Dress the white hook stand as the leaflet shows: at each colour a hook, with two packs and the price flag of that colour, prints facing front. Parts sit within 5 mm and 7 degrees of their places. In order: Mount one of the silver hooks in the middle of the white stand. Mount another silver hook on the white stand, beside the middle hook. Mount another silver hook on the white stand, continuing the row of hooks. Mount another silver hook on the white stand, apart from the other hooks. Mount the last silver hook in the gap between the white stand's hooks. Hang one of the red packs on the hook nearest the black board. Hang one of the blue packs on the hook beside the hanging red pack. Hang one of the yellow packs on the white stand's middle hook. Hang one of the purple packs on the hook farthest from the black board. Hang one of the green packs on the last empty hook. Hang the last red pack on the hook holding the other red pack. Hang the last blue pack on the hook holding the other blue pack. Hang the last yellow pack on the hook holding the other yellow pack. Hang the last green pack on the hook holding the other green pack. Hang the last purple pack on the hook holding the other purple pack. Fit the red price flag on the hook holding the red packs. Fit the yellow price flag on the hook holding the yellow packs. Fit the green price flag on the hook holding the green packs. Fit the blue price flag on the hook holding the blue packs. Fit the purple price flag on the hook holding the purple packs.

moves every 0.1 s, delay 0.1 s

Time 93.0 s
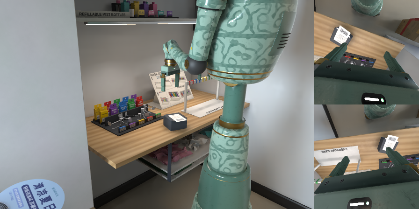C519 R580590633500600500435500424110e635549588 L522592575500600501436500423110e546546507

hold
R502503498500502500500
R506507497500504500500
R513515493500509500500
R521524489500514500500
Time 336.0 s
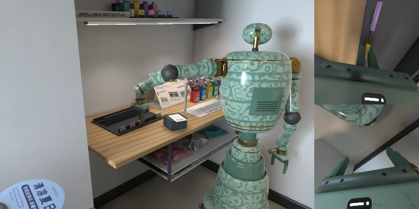C519 R729762640500600500473500596110e716645605 L479664628501600500428501569009e523572583

hold
hold
L500493500
L501486501
L506479504e505495491
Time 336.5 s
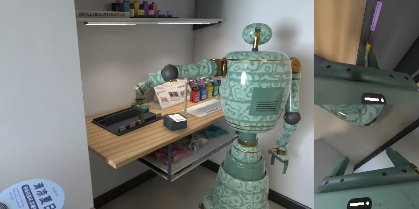C519 R729762640500600500473500596110e716645605 L479663628501600500428501569009e523572583

L514474508
L526471516
L539471524500500500500
L547472530e504487495
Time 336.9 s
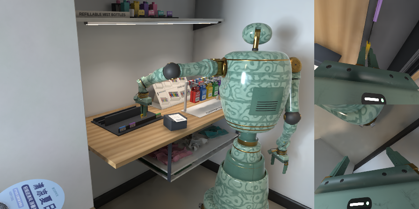C519 R729762640500600500473500596110e716645605 L485652631500600500428500569009e525568579

L551473532500501499500e501489500
L552473533500501499500e498490505
L553474533e495491510
L554474533e491493517
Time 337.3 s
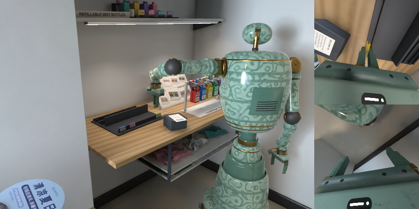C519 R729762640500600500473500596110e716645605 L506640644499600501429499570009e526562578

L554474534500501499500e488495522
L553474533e486498528
L553474533e484502535
L553473533e482508543
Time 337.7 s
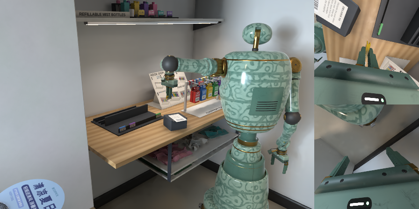C519 R729762640500600500473500596110e716645605 L528629658499600501429499570009e522560587

L553474533500501500500
L553474534
L554474534
L554474534
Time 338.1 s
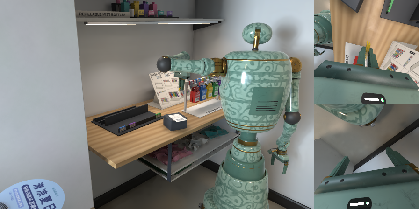C519 R729762640500600500473500596110e716644605 L548619670498600501430498571009e515565609

L554474533
L554473533500501500500e518504585
L554473534e525481576
L554472533e529466564
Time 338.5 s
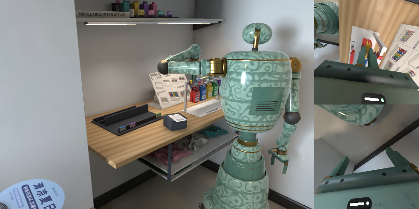C519 R729762640500600500473500596110e716645605 L573607686499600501430499571009e518574645

L553472532e536466557
L553473533501501500500
L553477533
L550487530
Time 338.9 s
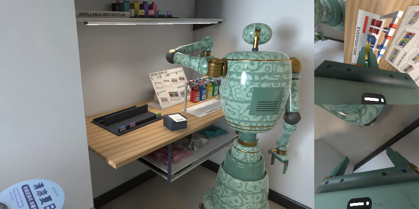C519 R729762640500600500473500596110e716645605 L595595699498600501430498572009e533560671

L544500526
L532517519
L520530512e517526516
L510529506e508526509
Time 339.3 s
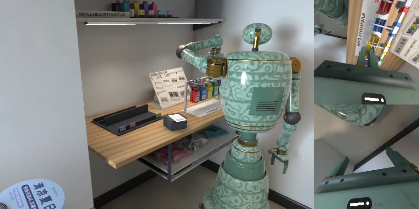C519 R729762640500600500473500596110e716645605 L614594710497600501431498572009e549558684

L504521502e501519503
L501511500501501500500e500511501
L500505500
hold
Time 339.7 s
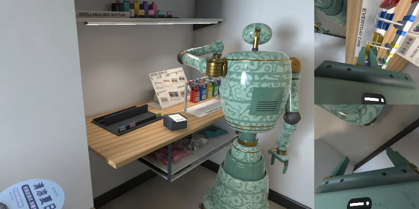C519 R729762640500600500473500596110e716645605 L616604712498600502431497572009e551566687

hold
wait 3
L500502499
L499503499501500500500
L498506500502500499500
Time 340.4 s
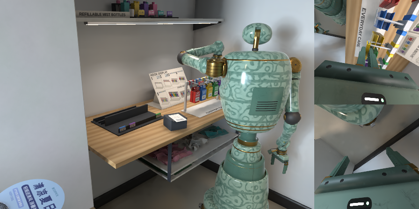C519 R729762640500600500473500596110e716645605 L616605712498600502431497573009e551567687

L498508500503500499500
L498511500
L498512501500500499500
L499511501
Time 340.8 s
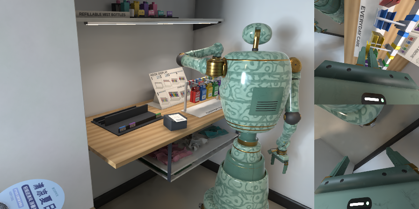C519 R729762640500600500473500596110e716645605 L615607712499600505431496572009e550570686

L500508500
L500504499
L500502500
L500501500
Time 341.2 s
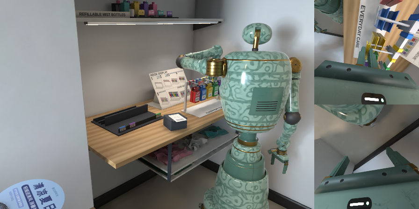C519 R729762640500600500473500596110e716645605 L615612713500600504431497573009e549573685

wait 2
L500501500500501500515
hold
L500501500500500500500
hold
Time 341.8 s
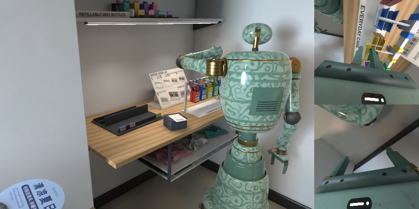C519 R729762640500600500473500596110e716645605 L615612713500600504432497573024e549574685

L500495499
L500489500
L497484498
L492482495
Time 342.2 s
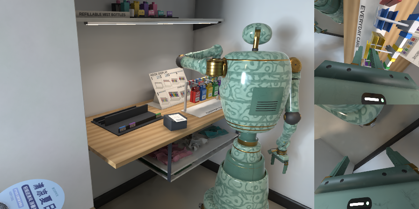C519 R729762640500600500473500596110e716645605 L615610713500600504432497573024e549572686

L481484490e484491488
L466489482e471496477
L456494476499499500500e462499467
L451498474e459501459
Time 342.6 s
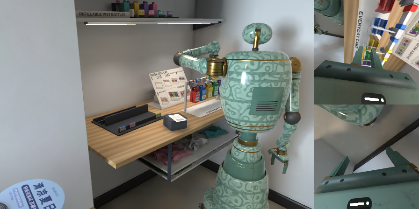C519 R729762640500600500473500596110e716645605 L607604708500600505432496573024e542568680

L450500473e463503455
L450501473
L450501473498499500500
L449502472
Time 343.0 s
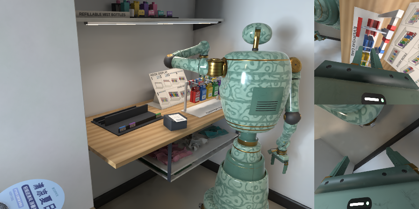C519 R729762640500600500473500596110e716645605 L588603699500600504431497572024e525569661

L449502473
L450502473
L450502473
L449502473499499501500
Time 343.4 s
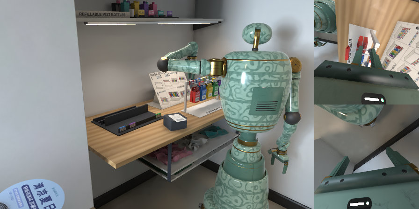C519 R729762640500600500473500596110e716645605 L564604686500600503431498572024e515570635

L449501472
L449501473499499500500
L449502473
L449502473e510498456
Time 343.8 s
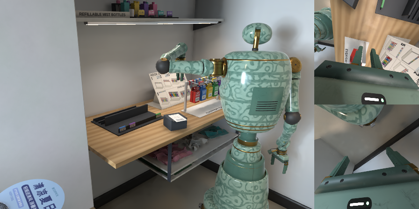C519 R729762640500600500473500596110e716645605 L543605675501600502430499571024e514567609

L450504473499499501500e510503463
L450509474
L454519476
L461531479
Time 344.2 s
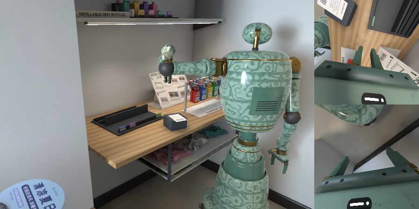C519 R729762640500600500473500596110e716644606 L524606665501600502429499571024e519567592

L471541484499499501500e506514487
L482550490e504516492
L491555495e502515497
L497556498e500512501
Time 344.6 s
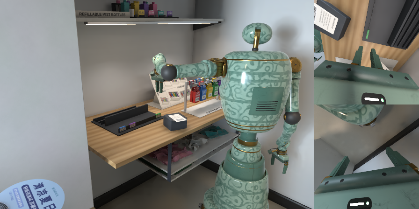C519 R729762640500600500473500596110e716645605 L508624657501600500429500570024e521573586

L500554499e499510503
L500552499500499501500e497509506
L500543500e496507507
L500529500e497503506
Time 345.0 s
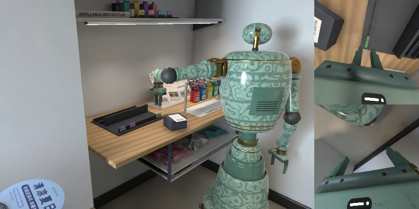C519 R729762640500600500473500596110e716645605 L507647656500600500428501570024e521577587

L501516500e498501503
L501507500e499501501
Le500501500
hold
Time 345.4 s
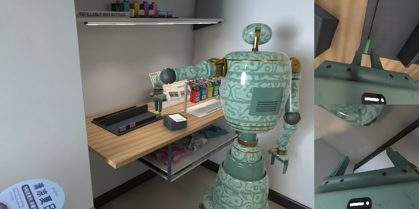C519 R729762640500600500473500596110e716645605 L508656657500600500428500569024e520578589

L500500500
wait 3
L499502500
L499506500
L498511500
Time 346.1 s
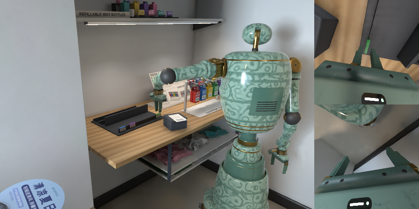C519 R729762640500600500473500596110e715645605 L507657657500600500428500569024e520578589

L499514499501500500500
L500513499
L500510500
L500506500
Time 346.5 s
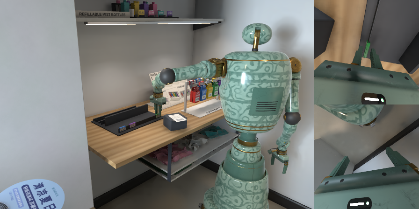C519 R729762640500600500473500596110e715645605 L507662656500600501428499569024e520578591

L500503500
hold
hold
L500499500500500500476
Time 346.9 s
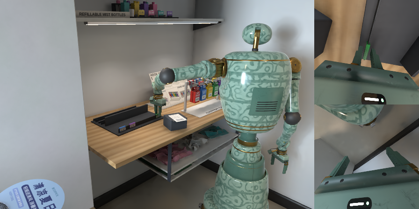C519 R729762640500600500473500596110e715645605 L507664657500600501428499569024e519578592

hold
hold
hold
hold
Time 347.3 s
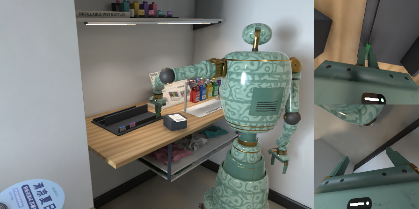C519 R729762640500600500473500596110e715645605 L507664657500600501428499569009e519578592

hold
L500493500e502503497
L500485500e503502493
L501471500e503499491
L501458501e504496489
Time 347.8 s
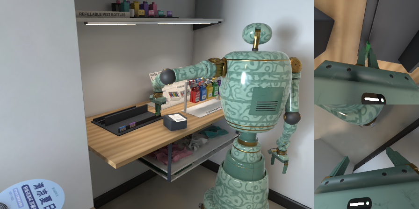C519 R729762640500600500473500596110e716645605 L507659657500600501428499569009e520579590

Re501499501 L502446501e504493490
Re501500499 L504439502e502489494
L511439507499501500500e499487501
L520442513e495486510
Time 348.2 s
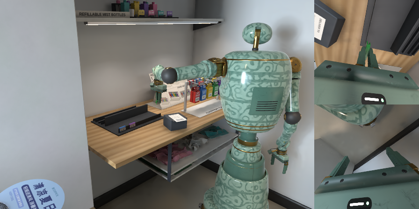C519 R729762640500600500473500596110e716644605 L508636657499600502428498569009e522576585

L532450520e492485516
L543458525e489486524
L550467528e487491534
L553474531500501499500e487494544
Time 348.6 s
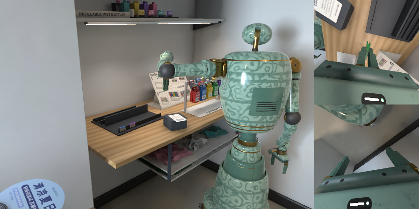C519 R729762640500600500473500596110e716645605 L523616666499600501428498570009e519570592

L555478532
L556478532
L556478532
L556478532500501500500
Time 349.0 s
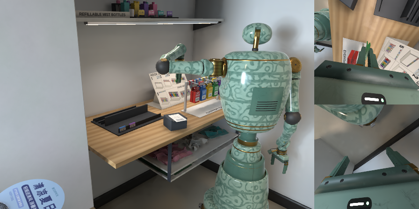C519 R729762640500600500473500596110e716645605 L546606679499600501429498570009e514568612

L556478532
L556478531e515486570
L555478531e522476564
L555477531e527469558
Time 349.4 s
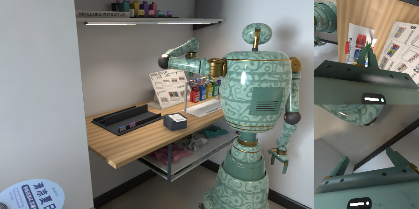C519 R729762640500600500473500596110e716645605 L569597692498600501430498571009e517567643

L555478531e534470553
L555478531501501499500
L555478531
L555478531
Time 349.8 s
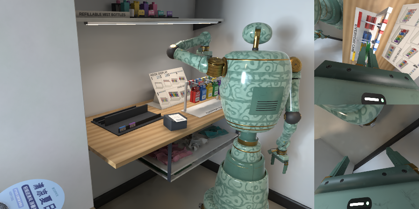C519 R729762640500600500473500596110e716644606 L593587705498600501430498572009e532554667

L555478531
L554480531501501500500
L551490530e552493529
L547503527
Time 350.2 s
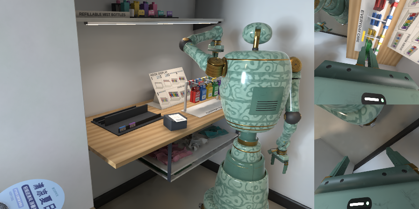C519 R729762640500600500473500596110e716644606 L616578718498600500431498572009e553544682

L536523521
L524540514
L512549508
L504548503e497540508
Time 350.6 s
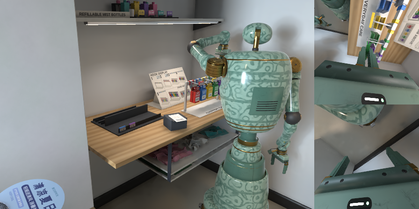C519 R729762640500600500473500596110e716644605 L629587725498600501431498572009e569549692

L500537500e496532505
L500523500500501500500e498517502
L500511500e498508500
L500505499
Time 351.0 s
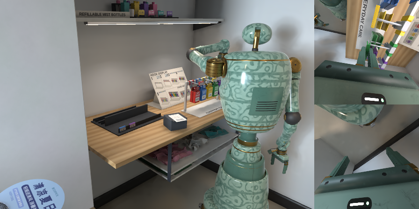C519 R729762640500600500473500596110e716645605 L631603726498600501431498573009e568562694

hold
hold
L500500500
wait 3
L500501499501500500500
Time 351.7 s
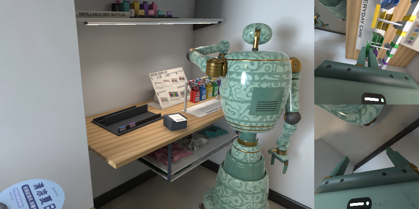C519 R729762640500600500473500596110e716645605 L631604726498600501431498573009e568563694

L499503499502500500500
L498506500502500500500
L498508500502500500500
L499511500
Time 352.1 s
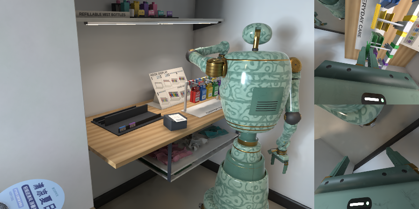C519 R729762640500600500473500596110e716645605 L630606726498600503431496573009e567564694

L499512501501500499500
L499511501500500499500
L499509500
L500505500
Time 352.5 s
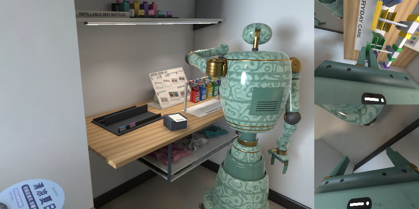C519 R729762640500600500473500596110e716645605 L630610726499600504431496573009e566568694

L500502500
hold
hold
L500500500500500500515
hold
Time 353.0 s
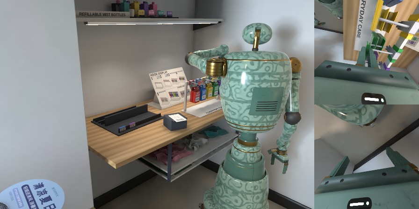C519 R729762640500600500473500596110e716645605 L630612727499600504431496573009e566569694

hold
hold
L500496499
L500490499
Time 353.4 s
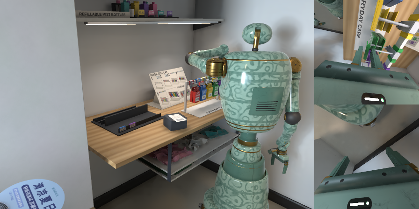C519 R729762640500600500473500596110e716645605 L630612727499600504431496573024e566569694

L500478500
L499463500
L495453496
L488449491499499500500e493465491
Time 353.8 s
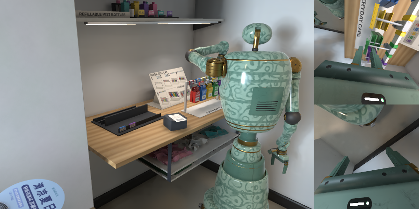C519 R729762640500600500473500596110e716645605 L630605727499600504431496573024e566562693

L477459483
L465476474
L455493467
L449508463
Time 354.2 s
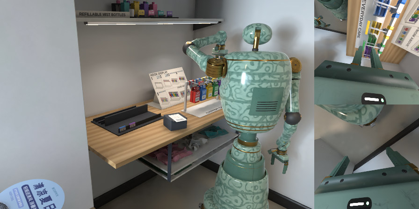C519 R729762640500600500473500596110e716645605 L620586720499600504431496572024e558550687

L447516461499499500500e447516464
L447519461
L448520461498500500500
L448520460
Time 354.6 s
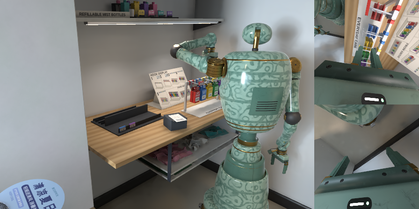C519 R729762640500600500473500596110e716645605 L598591704500600504430497572024e535555672

L448520460
L447520460
L447520460499499501500
L447519460
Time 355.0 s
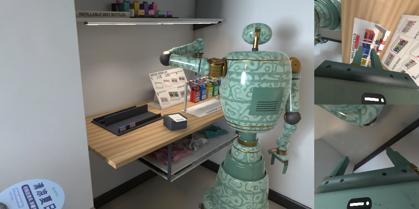C519 R729762640500600500473500596110e716645605 L576600688500600504430497572024e518564646

L448519460498499500500
L448520460
L447520460
L447519460
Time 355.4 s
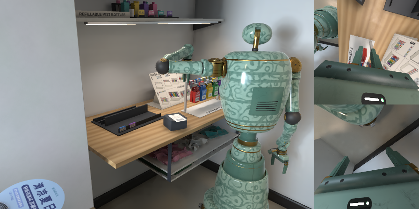C519 R729762640500600500473500596110e716645605 L553608672501600503429499571024e514569611

L447519461e522513437
L447520461e525517445
L447520460e525521457
L447519460499499501500e524521465
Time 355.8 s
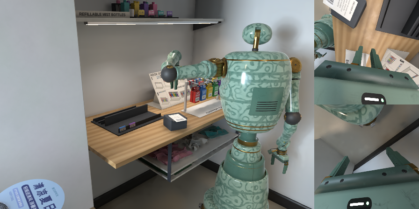C519 R729762640500600500473500596110e716645605 L531616656501600502429499571024e523575584

L448520460e521521473
L447520460e519521481
L446519460e515524489
L447519460e511524495
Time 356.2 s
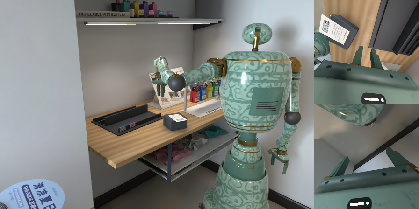C519 R729762640500600500473500596110e716645605 L508625639501600502429499570024e532584571

L448520460e506523502
L447520460498499501500e501521508
L447519460e497519513
L447519460e493517518
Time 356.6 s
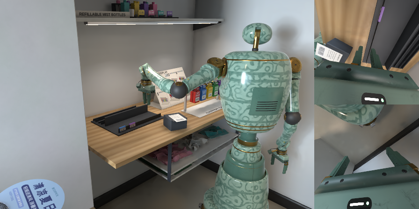C519 R729762640500600500473500596110e716645605 L486633623501600502428500570024e535594572

L447521460e490515523
L448523461e485510529
L455528465
L464533472
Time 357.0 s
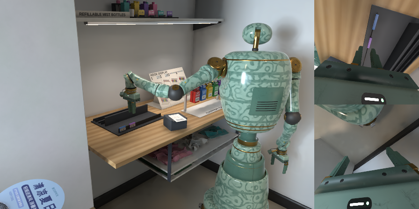C519 R729762640500600500473500596110e716645605 L466641609502600502428500570024e530600582

L475531480
L487523488
L495514494498500502500
L498507497
